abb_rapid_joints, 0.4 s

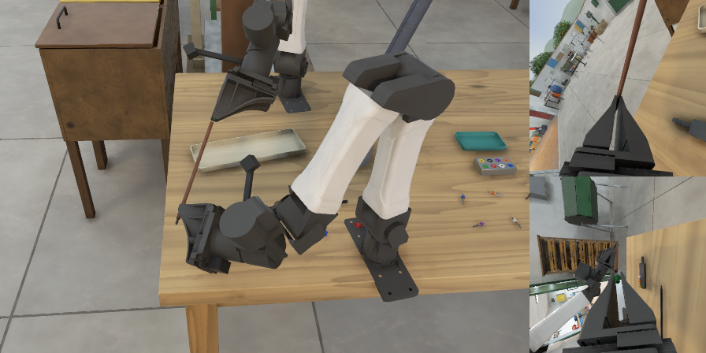R joints 60 -6 123 2 91 -112, 327 74 201, 45 74 -49, 9 -59 -80, 11. L joints -13 1 152 -35 39 99, 409 219 112, 72 -63 -30, -54 -23 -81, 6. Camera 452 842 708, -21 -73 -64, -97 25 4
T_ROB_R: MoveAbsJ [59.8,-5.9,123.4,2.2,90.7,-112.0], vmax, fine, tool0;
T_ROB_R: g_MoveTo 11.0;
T_ROB_L: MoveAbsJ [-13.5,1.1,152.3,-34.5,38.8,98.7], vmax, fine, tool0;
T_ROB_L: g_MoveTo 5.7;

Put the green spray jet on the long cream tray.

T_ROB_R: MoveAbsJ [59.8,-7.1,124.0,2.7,90.7,-112.0], vmax, fine, tool0;
T_ROB_R: g_MoveTo 8.0;
T_ROB_L: g_MoveTo 0.0;
